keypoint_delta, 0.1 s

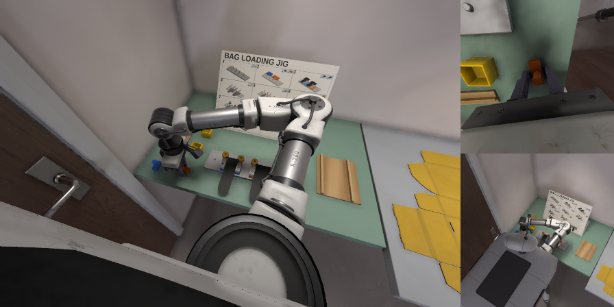R -177 534 324, -1 100 -1, -11 -1 -99, 33. Base. Camera 1370, 0 81 59, 100 0 0

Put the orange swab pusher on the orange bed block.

R500501500496499467503500532 B500500500
